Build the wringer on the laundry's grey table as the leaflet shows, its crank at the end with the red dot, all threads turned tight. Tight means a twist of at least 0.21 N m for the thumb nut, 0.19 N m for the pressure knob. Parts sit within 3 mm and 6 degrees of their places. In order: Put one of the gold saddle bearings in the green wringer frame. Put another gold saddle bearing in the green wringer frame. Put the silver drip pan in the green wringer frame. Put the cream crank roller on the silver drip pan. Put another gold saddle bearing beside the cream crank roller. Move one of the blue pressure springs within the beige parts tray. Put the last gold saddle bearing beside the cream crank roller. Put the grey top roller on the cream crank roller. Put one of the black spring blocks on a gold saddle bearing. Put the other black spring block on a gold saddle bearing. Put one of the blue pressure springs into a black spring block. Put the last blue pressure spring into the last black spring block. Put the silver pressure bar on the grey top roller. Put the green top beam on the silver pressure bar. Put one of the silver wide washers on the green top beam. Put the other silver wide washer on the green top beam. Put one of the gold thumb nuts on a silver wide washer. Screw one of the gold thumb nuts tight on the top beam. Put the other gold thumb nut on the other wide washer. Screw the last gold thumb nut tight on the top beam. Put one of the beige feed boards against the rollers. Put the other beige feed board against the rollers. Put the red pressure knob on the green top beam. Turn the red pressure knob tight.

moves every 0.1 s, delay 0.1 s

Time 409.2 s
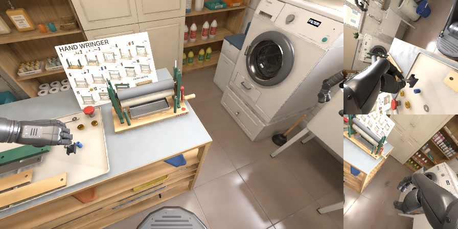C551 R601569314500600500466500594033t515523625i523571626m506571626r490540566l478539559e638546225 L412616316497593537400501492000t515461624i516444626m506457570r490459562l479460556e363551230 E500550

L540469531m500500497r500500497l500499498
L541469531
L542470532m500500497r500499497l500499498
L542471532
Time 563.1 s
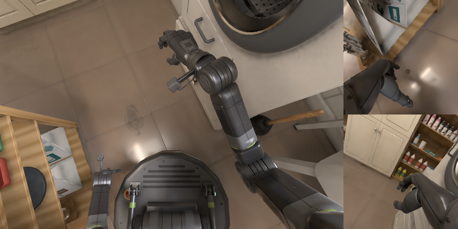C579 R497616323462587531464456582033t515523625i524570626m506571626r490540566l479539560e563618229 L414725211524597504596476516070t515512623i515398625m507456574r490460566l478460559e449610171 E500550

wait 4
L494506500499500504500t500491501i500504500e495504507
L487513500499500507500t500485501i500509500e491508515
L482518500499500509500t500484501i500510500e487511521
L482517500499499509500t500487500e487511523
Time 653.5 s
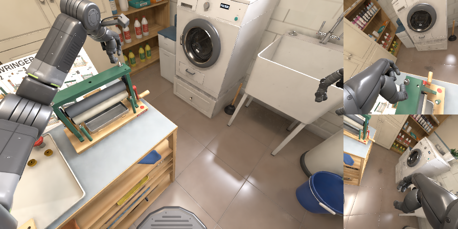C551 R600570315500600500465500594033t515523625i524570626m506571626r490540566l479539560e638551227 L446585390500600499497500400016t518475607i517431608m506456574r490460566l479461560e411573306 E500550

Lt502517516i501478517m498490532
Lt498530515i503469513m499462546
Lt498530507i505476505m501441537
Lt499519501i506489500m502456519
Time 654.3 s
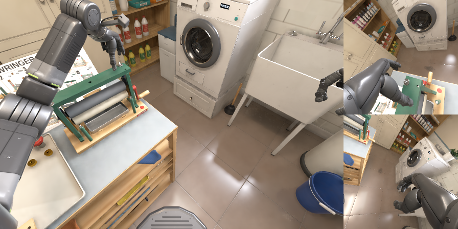C551 R600570315500600500465500594033t515523625i524570626m506571626r490540566l479539560e638551227 L446585390500600500497500400096t516511623i523395625m506398625r490460566l479461560e411573306 E500550

hold
L493494493501498500500t500491501i500506500m500505499
L483485483501495500500t500485502i500511501m500511500
L471476472500492500500t500485501i500512500m500512500
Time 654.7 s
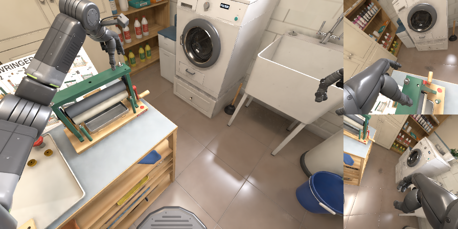C551 R600570315500600500465500594033t515523625i524570626m506571626r490540566l479539560e638551227 L445584389500600500498500400093t515507624i524400626m506397625r490460566l479461560e411573305 E500550

L465471465499491500500t500489500i500511500m500512500
L461471461499489500500t500491500i500511500m500512500
L459475458500488500500t500489500i500512500m500512500
L457482457500487500500t500488500i500511500m500512500
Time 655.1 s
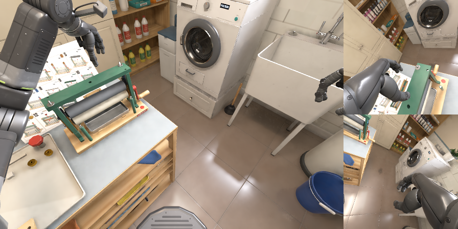C551 R600570315500600500465500594033t515523625i524570626m506571626r490540566l479539560e638551227 L432573376500600500512500401063t515492625i524415626m506413625r490460566l479461560e401572300 E500550

L456488456499487500500t500495500i500506500e460493468
L455496455499487500500t500498500i500502500m500502500r500500499l500500499e454486459
L455503455499487500500i500502500m500502500r499500500l501500500e455488453
L456511455499488500500t500497500i500504500m500504500
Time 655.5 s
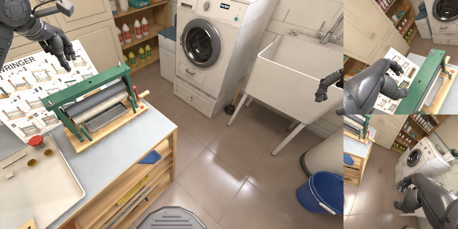C551 R600570315500600500465500594033t515523625i524570626m506571626r490540566l479539560e638551227 L415570359500600501529501404047t515484625i524423626m506422625r490460565l479461559e386570288 E500550

L457518457499488499500t500499500i500502500m500502500r500500501
L459524460499488499500t500493499i500504499m500503499r500500499l500500499
L461529462499488500500t500498500i500501500m500501500r501500500l499500500
L463533463499489500500t500495499i500503500m500503500r500500499l500500499
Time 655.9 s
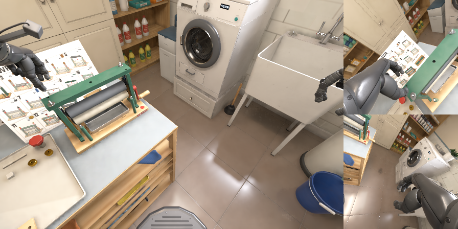C551 R600570315500600500465500594033t515523625i524570626m506571626r490540566l479539560e638551227 L399578343500600501544500410039t515480624i524427625m506425625r490460565l479461559e372569267 E500550

L465536465499490500500t500501500i500499500m500501500r500500501l500500501
L467538467500491500500i500499500
L469541469500491500500m500499500e496427446
L470544469500491500500
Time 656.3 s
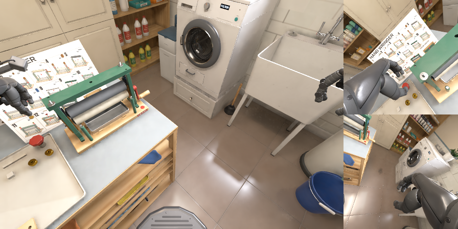C551 R600570315500600500465500594033t515523625i524570626m506571626r490540566l479539560e638551228 L386592329500600500556500417038t515480624i524427625m506427625r490460566l478461560e363554241 E500550

L471546471500491500500
L472548472499491500500
L473549474500492500500
L473551475500492500500
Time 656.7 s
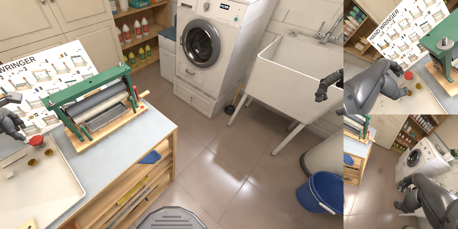C551 R600570315500600500465500594033t515523625i524570626m506571626r490540566l479539560e638551228 L374611317500600500566500425039t515480624i524426625m506426625r490460566l478461560e365534230 E500550

L475551476500493500500
L481550481500494500500
L489546489
L496535497
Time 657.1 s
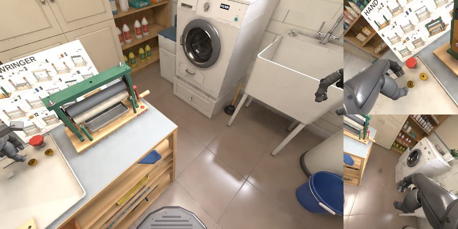C551 R600570315500600500465500594033t515523625i524570626m506571626r490540566l479539560e638551228 L365633308500600501572500431039t515480624i524426625m506426625r490460566l478461560e364537231 E500550

L500518500
L500505501
hold
hold
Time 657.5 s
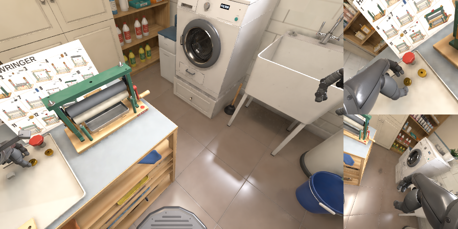C551 R600570315500600500465500594033t515523625i524570626m506571626r490540566l479539560e638551228 L365637308500600501572500431039t515480624i524426625m506426625r490460566l478461560e364540232 E500550

hold
hold
L501499503
hold
hold
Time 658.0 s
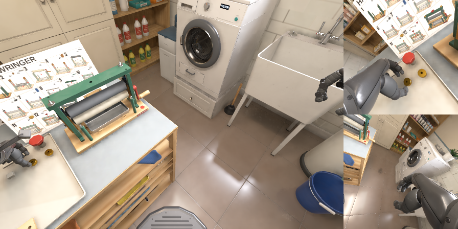C551 R600570315500600500465500594033t515523625i524570626m506571626r490540566l479539560e638551228 L365637308500600500572500431039t515480624i524426625m506426625r490460566l478461560e364540232 E500550

hold
L501508501499499500500
L501516501
L501521501
L499517502
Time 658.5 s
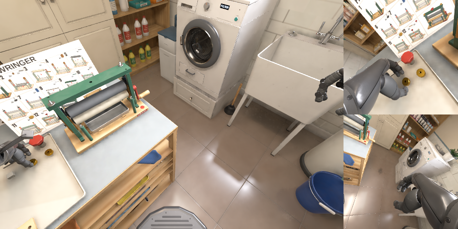C551 R600570315500600500465500594033t515523625i524570626m506571626r490540566l479539560e638551228 L366640308500600500573500431039t515480624i524426625m506426625r490460566l478461560e363543233 E500550

L500511501
hold
hold
hold
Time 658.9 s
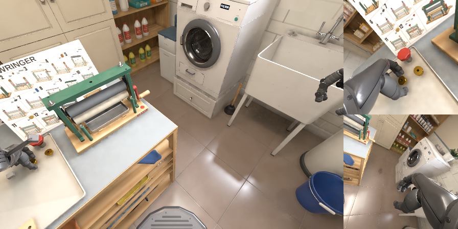C551 R600570315500600500465500594033t515523625i524570626m506571626r490540566l479539560e638551228 L365645309500600500573500431039t515480624i524426625m506426625r490460566l478461560e363546234 E500550

Lt500495500i500505500m500504500
hold
Lt500495500i500505500m500504500
Lt500496500i500505500m500504500
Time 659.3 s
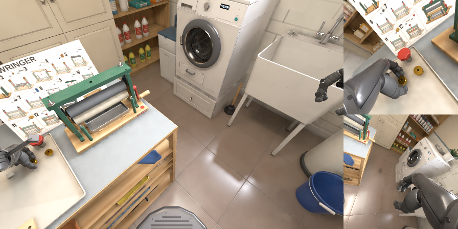C551 R600570315500600500465500594033t515523625i524570626m506571626r490540566l479539560e638551228 L365645308500600500573500431031t515476624i524431625m506429625r490460566l478461560e363546234 E500550

Lt500496500i500505500m500504500
Lt500496500i500505500m500504500
Lt500496500i500505500m500504500
Lt500501500i500501500m500504500
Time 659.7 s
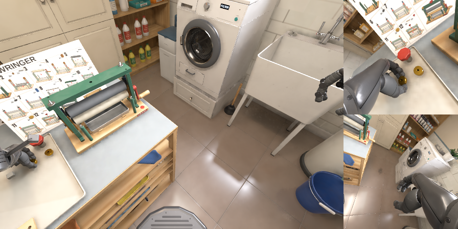C551 R600570315500600500465500594033t515523625i524570626m506571626r490540566l479539560e638551228 L365645309500600500573500431023t515472625i524435626m506434625r490460566l478461560e363546234 E500550

Lm500502500
Lt501489497i499506498m500504498r500500499l501500499
Lt502477493i498511497m500507497r500500497l501500497
Li498511497
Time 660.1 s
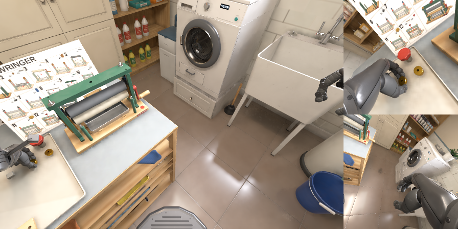C551 R600570315500600500465500594033t515523625i524570626m506571626r490540566l479539560e638551228 L365645308500600500573500431021t515472624i524437625m506436625r490460566l479461559e363546234 E500550

Lm500508497r500500497l501500497
Lr500500497l501500497
Li498511496m499509496r500500497
Lt502479493r500500497l500500498
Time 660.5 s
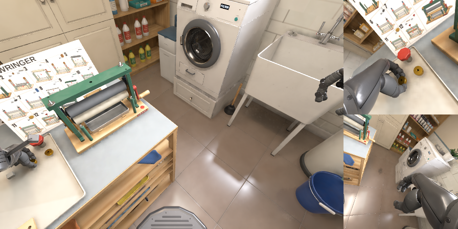C551 R600570315500600500465500594033t515523625i524570626m506571626r490540566l479539560e638551228 L365645308500600500573500431019t515470624i524437626m507436625r490460562l479461555e363546234 E500550

Li498512496m499510496r500500497l500500498
L500497501t503478492l500500498
L500484501t503477492r500499498l500499498
L501469502r500499498
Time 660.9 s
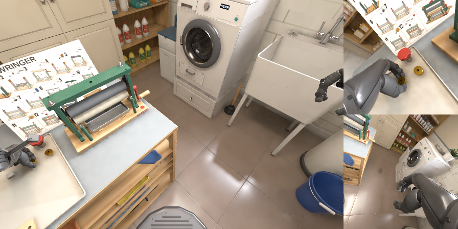C551 R600570315500600500465500594033t515523625i524570626m506571626r490540566l479539560e638551228 L365644308500600500573500431018t515470624i524437625m506436625r490460559l479461553e363546234 E500550

L503455503500501500500t503477492i498513496m500511496l500499499
L506448505500502500500t503476492r499499499l500499499
L511446509500505500500t503474491i498514495m500512495
L517448513500507500500t504473490r500499499l500499499
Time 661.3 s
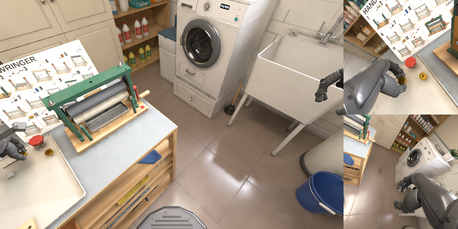C551 R600570315500600500465500594033t515523625i524570626m506571626r490540566l479539560e638551228 L367624310500600500571500429018t515470624i524437626m506436625r490459557l478459551e365534229 E500550

L521451516499509500500r500498499
L523452517499510500500
L525453519500511499500
L527454520500512499500
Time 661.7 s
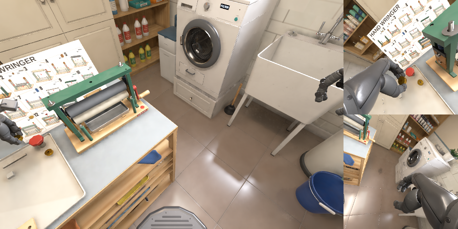C551 R600570315500600500465500594033t515523625i524570626m506571626r490540566l479539560e638551228 L375608315499600499563500422018t515470624i524438625m506436625r490457556l478458551e366530227 E500550

L528456521500512500500
L529459522500513500500
L529464522500512500500
L528469521499512499500
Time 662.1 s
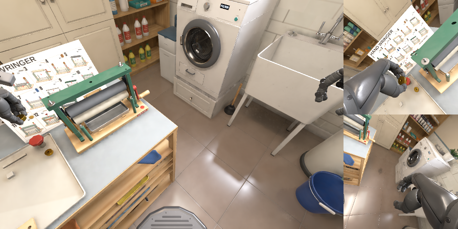C551 R600570315500600500465500594033t515523625i524570626m506571626r490540566l479539560e638551228 L386591323499600500548500413018t515470624i524438625m506436625r490457556l478458551e365532229 E500550

L526474520499511499500
L524479519500511499500e502585548
L524484518500510500500
L524486518500510501500
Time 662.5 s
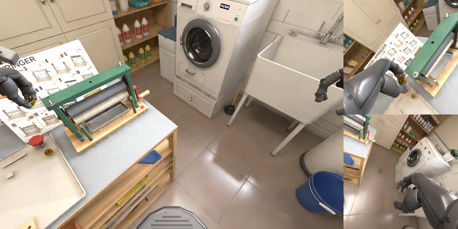C551 R600569315500600500465500594033t515523625i524570626m506571626r490540566l479539560e638551227 L396581330501600499535499406018t515470624i524438625m506436625r490457556l478458551e364558243 E500550

L523498515500509500500e509518528
L517508512500507500500e504507512
L509510506500504500500e501504502
hold
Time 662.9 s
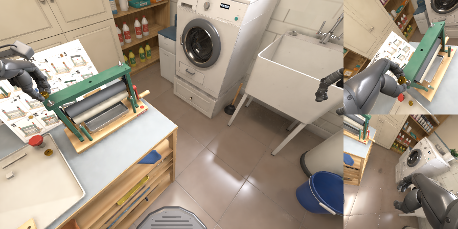C551 R600569315500600500465500594033t515523625i524570626m506571626r490540566l479539560e638551227 L404581335500600499524499403018t515470624i524438625m506436625r490457556l478458551e367569256 E500550

hold
hold
hold
hold
L499502500
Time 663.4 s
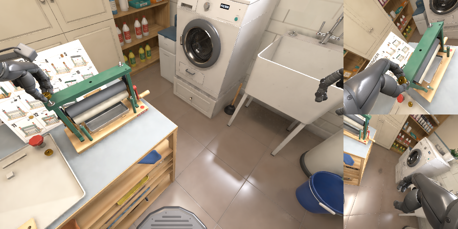C551 R600570315500600500465500594033t515523625i524570626m506571626r490540566l479539560e638551227 L404582335500600499524499403018t515470624i524438625m506436625r490457556l478458551e368569256 E500550

L499503499501500501500
L499503499
hold
L500502500
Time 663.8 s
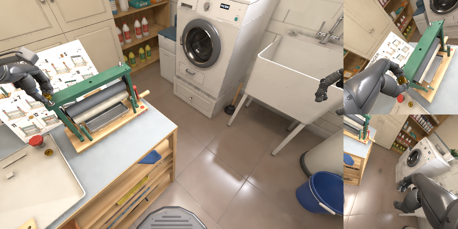C551 R600570315500600500465500594033t515523625i524570626m506571626r490540566l479539560e638551227 L404583335499600500524501403018t515470624i524438625m506436625r490457556l478458551e367568254 E500550

L500505500
L499507500
L499507501
hold
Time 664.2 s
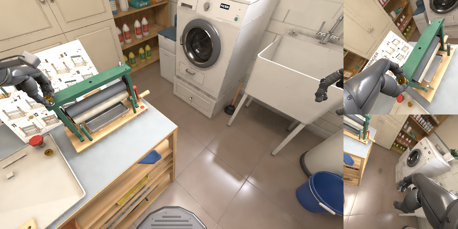C551 R600570315500600500465500594033t515523625i524570626m506571626r490540566l479539560e638551227 L404585335499600500524501403018t515470624i524438625m506436625r490457556l478458551e367568253 E500550

hold
hold
L500500500499522500500
L500500500499545500500
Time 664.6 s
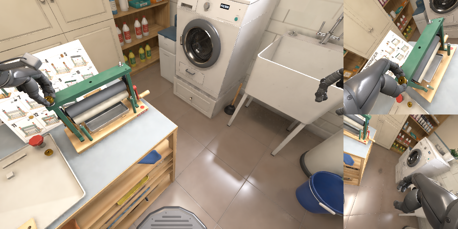C551 R600570315500600500465500594033t515523625i524570626m506571626r490540566l479539560e638551227 L404586335499600500516500401018t515470624i524438625m506436625r490457556l478458551e366567251 E500550

L500499500500557500500
L500499501500557499500
L500499501500558499500
L500499501500560499500
